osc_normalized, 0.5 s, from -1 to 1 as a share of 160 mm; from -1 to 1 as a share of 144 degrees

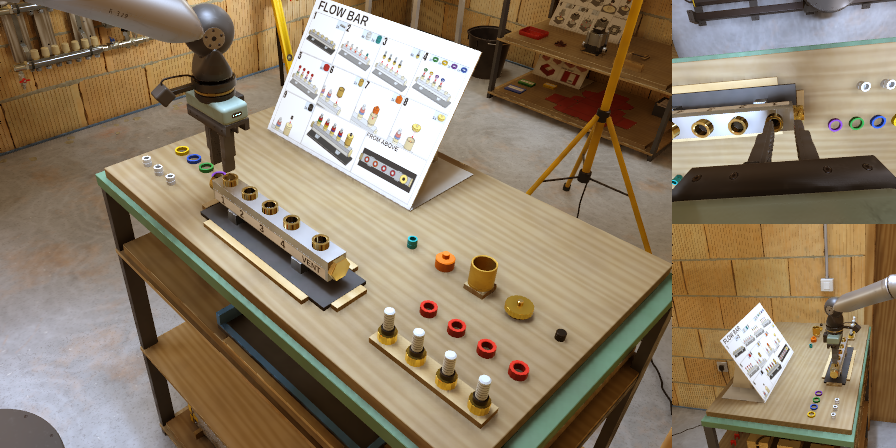R 562 -314 132, 0 0 -100, -2 100 0, 25. Base. Camera 91 -1108 668, 55 59 -59, 74 -67 2

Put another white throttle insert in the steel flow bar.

[-0.136, 0.715, -0.216, 0.000, 0.000, 0.000, 0.41, 0.000, 0.000, 0.000]
